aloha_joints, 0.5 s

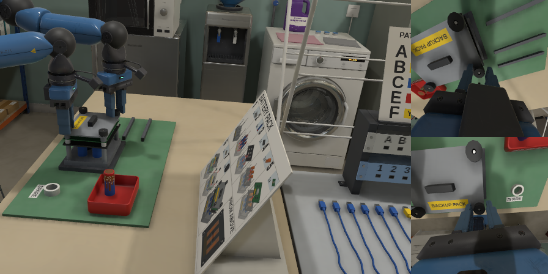R joints -21 10 88 0 -98 -165, 473 -64 931, 0 0 -100, 11 -99 0, 31. L joints -16 26 65 0 -91 165, 570 75 930, 0 0 -100, 52 86 0, 31. Torso joints 830. Base. Camera 863 -1061 1414, -2 90 -43, 100 5 7
[-0.281, 0.455, 1.135, -0.002, -1.592, 2.879, 0.33, -0.369, 0.181, 1.537, -0.002, -1.718, -2.886, 0.33, 0.830, 0.000, 0.000, 0.000]

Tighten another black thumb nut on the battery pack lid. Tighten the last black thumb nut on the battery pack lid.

[-0.281, 0.454, 1.135, -0.002, -1.592, 2.881, 0.00, -0.369, 0.182, 1.535, -0.001, -1.717, -2.880, 0.00, 0.830, 0.000, 0.000, 0.000]
